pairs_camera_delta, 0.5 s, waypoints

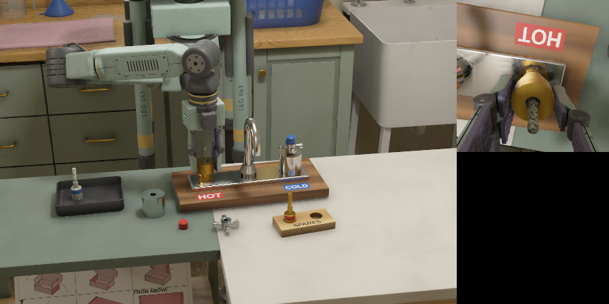R -53 23 1687, 1 90 43, -94 16 -30, 39. Camera 838, -2 -90 -44

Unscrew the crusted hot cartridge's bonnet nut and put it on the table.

position x=-7 y=-59 z=-29 rotation rx=+0.1 ry=+0.1 rz=+0.1 grip=-6
